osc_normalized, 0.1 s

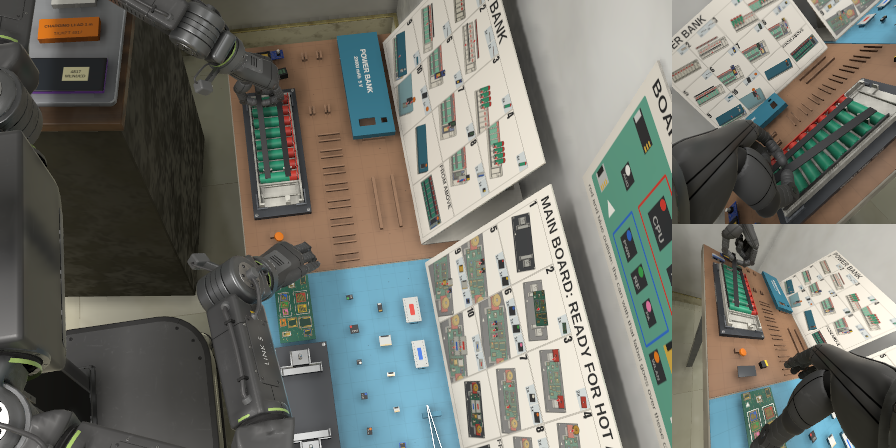R 412 27 936, 0 0 -100, 76 65 0, 81, tips 13 -10 103, 18 89 104, 3 90 105, -10 90 102, -24 88 86. L 420 359 910, -7 -7 -99, -99 11 6, 1, tips 15 -29 90, 16 -47 91, 6 -37 54, -8 -35 48, -18 -35 44. Base. Camera 417 -417 2140, 7 39 -92, 99 -16 1

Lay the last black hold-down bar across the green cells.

[0.000, 0.000, 0.000, 0.000, 0.000, 0.000, -1.00, 0.000, 0.000, 0.000, 0.000, 0.000, 0.000, 0.000, 0.000, 0.000, 0.000, 0.000, 0.000, 0.000, 0.000, 0.000, -0.003, 0.006, -0.022, 0.000, 0.000, 0.000, 1.00, 0.000, 0.000, 0.000, 0.000, 0.000, 0.000, 0.000, 0.000, 0.000, 0.000, 0.000, 0.000, 0.000, 0.000, 0.000, 0.000, 0.000, 0.000]
